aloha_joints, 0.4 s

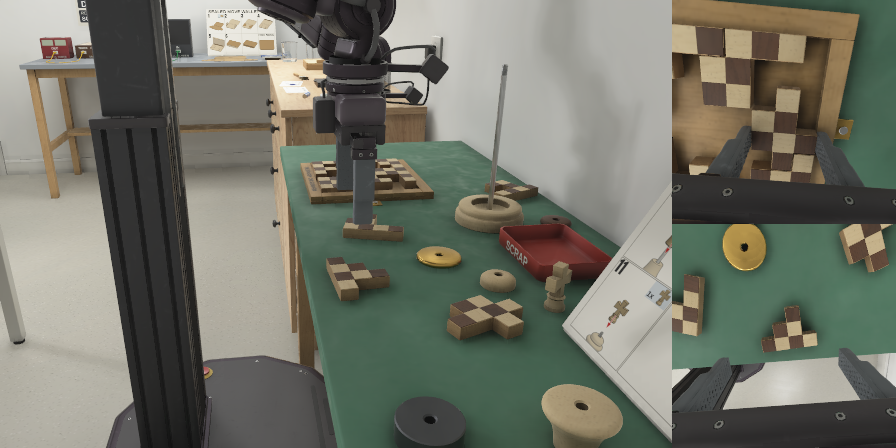R joints -39 -7 33 111 -44 -68 12, 184 -342 112, 0 0 -100, 0 -100 0, 110. L joints -3 9 -53 77 -9 -68 61, 263 -5 27, 0 0 -100, -1 -100 0, 64. Torso joints 946. Base. Camera 73 -962 325, 13 92 -37, 99 -14 0
[-0.046, 0.164, -0.920, 1.352, -0.161, -1.188, 1.068, 0.58, -0.676, -0.127, 0.574, 1.936, -0.771, -1.194, 0.203, 1.00, 0.946, 0.000, 0.000, 0.000]

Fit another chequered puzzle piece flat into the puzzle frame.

[-0.045, 0.163, -0.918, 1.349, -0.162, -1.189, 1.067, 0.72, -0.676, -0.127, 0.574, 1.936, -0.771, -1.195, 0.203, 1.00, 0.946, 0.000, 0.000, 0.000]
